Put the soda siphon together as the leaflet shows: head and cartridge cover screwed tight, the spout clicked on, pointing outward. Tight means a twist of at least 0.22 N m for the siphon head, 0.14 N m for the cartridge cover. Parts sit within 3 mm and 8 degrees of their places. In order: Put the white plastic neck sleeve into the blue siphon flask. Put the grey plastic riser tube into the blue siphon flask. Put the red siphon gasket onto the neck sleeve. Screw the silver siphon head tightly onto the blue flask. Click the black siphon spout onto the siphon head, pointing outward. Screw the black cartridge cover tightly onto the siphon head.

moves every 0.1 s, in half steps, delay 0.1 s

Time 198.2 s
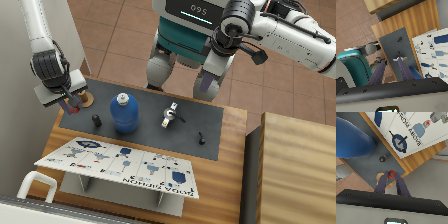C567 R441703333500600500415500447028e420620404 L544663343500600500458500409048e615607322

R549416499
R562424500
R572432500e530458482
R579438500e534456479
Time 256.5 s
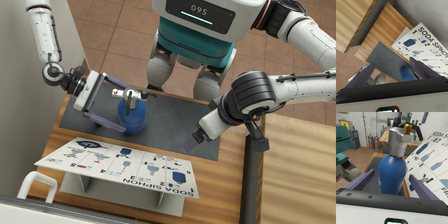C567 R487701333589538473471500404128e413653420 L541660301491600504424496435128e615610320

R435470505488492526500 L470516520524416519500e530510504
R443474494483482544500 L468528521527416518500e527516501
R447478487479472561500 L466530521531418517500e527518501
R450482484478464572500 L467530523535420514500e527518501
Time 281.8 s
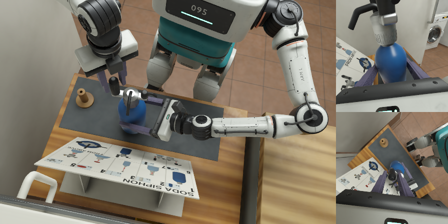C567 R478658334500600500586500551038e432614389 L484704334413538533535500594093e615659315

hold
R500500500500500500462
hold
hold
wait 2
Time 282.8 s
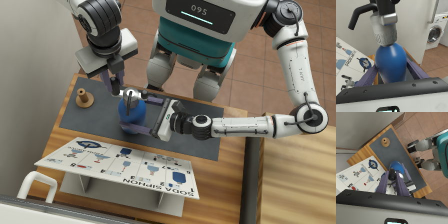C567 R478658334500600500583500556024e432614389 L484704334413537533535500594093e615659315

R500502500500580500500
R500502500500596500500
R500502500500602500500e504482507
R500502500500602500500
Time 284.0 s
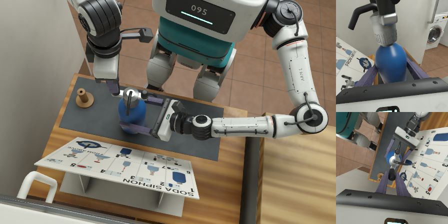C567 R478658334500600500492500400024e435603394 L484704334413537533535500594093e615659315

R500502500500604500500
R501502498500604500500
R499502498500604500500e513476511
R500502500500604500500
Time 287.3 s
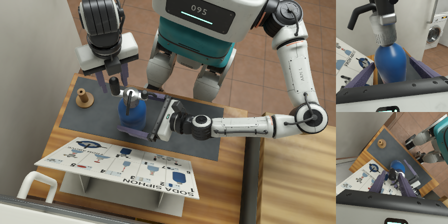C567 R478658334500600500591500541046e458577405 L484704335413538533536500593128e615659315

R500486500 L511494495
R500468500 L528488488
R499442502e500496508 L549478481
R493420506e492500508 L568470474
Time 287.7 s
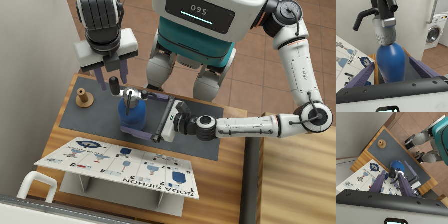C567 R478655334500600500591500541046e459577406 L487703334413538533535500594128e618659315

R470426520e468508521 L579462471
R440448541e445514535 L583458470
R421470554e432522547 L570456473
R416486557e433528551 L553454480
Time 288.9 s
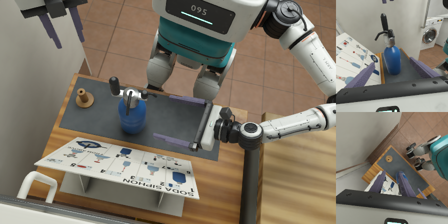C567 R450637353500600500591500541046e435587425 L513686323413538533535500594128e642651325

hold
hold
hold
hold
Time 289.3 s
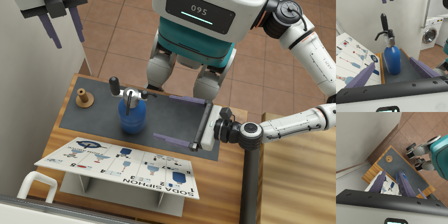C567 R450637353500600500591500541046e436587424 L513686323413538533535500594128e642651325

hold
hold
hold
hold
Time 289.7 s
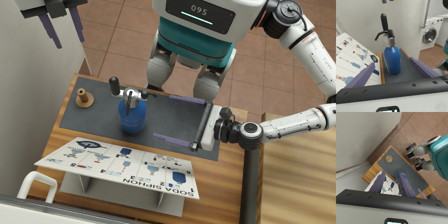C567 R450637353500600500591500541046e436587424 L513686323413538533535500594128e642651325

done
